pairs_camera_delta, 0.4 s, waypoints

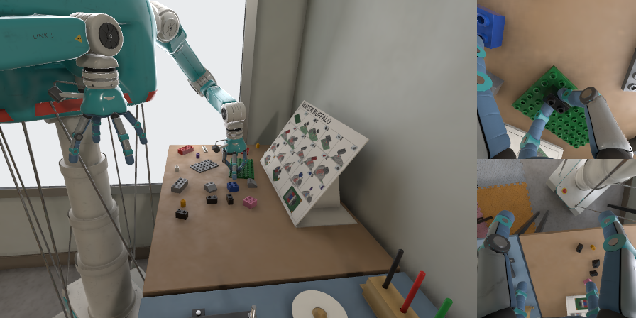R -264 -23 553, -6 90 42, 66 -28 70, 126, tips 0 -73 123, 72 0 123, 0 72 123, -72 0 123. L -12 35 996, 2 91 42, -100 1 2, 9, tips 0 11 122, 96 0 108, 0 -11 122, -96 0 108. Base. Camera 478, 6 -90 -42

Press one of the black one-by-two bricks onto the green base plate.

R: position x=+0 y=+0 z=+0 | L: position x=+0 y=+4 z=+3 grip=-9 thumb thumb_x=+0 thumb_y=-28 thumb_z=-23 index index_x=+1 index_y=+0 index_z=-1 middle middle_x=+0 middle_y=+38 middle_z=-36 ring ring_x=-1 ring_y=+0 ring_z=-1 | base forward=+0 left=+0 turn_left=+0.0
